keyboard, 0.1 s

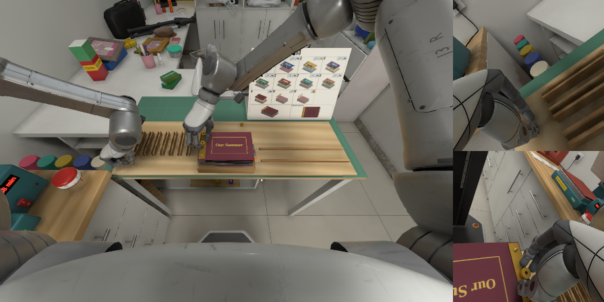R -84 424 337, -1 100 1, -67 1 -74, 20, tips 16 33 134, 26 69 135, 7 69 135, -11 43 72. L -386 513 304, 0 100 0, 100 0 0, 0, tips 17 -41 133, 18 -62 134, 7 -47 79, -11 -44 69. Base. Head 0 55. Camera 537, 0 82 57, 100 0 0

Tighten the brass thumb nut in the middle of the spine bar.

R> q10 x1 L> r1 z3
